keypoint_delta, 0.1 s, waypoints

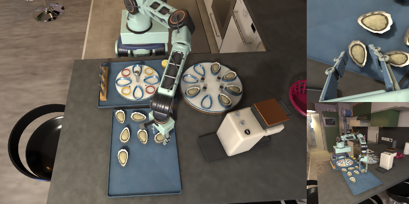R 24 931 408, 0 100 0, -63 0 77, 60. Base. Camera 973, -1 84 54, 100 1 0

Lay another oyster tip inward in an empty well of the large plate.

R500504500501499500501500500
